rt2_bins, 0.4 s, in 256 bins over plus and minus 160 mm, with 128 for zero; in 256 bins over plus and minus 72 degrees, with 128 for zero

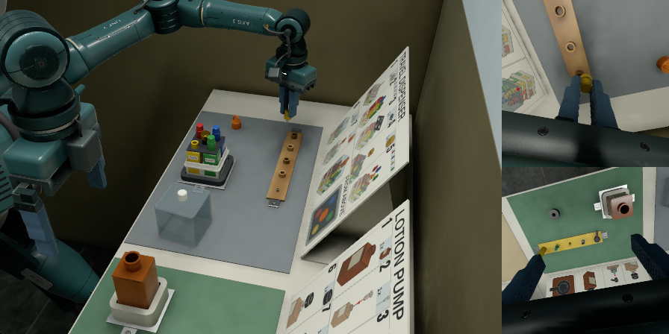R 371 -189 318, 0 0 -100, 0 100 0, 110. L 530 453 95, 0 0 -100, -89 46 0, 14. Base. Camera 681 -582 743, -18 76 -62, 97 23 1

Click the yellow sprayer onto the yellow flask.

0 128 128 128 128 128 128 0 78 77 155 128 128 128 238 128 128 128
